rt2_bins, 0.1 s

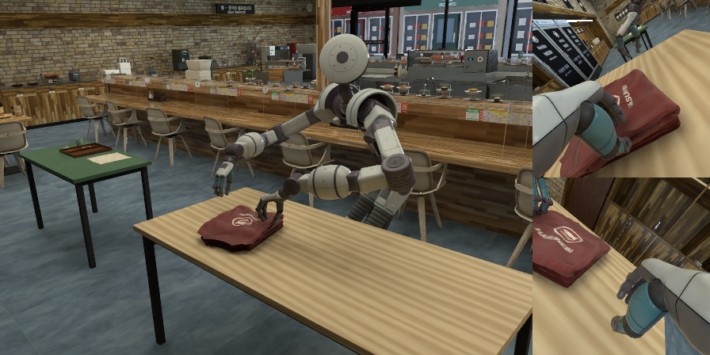R 761 -148 103, 12 13 -98, 71 68 18, 36, tips 21 29 153, 30 86 154, 6 86 155. L 609 248 89, 11 -13 -99, -69 71 -17, 30, tips 21 -32 153, 30 -83 154, 6 -83 155. Base. Camera 1092 2137 909, -23 -92 -30, -97 25 -4

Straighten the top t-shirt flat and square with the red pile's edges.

0 128 128 128 128 128 128 178 128 128 128 128 128 128 128 128 128 128 132 132 127 127 128 191 128 128 128 128 128 128 128 128 128 128 128 128
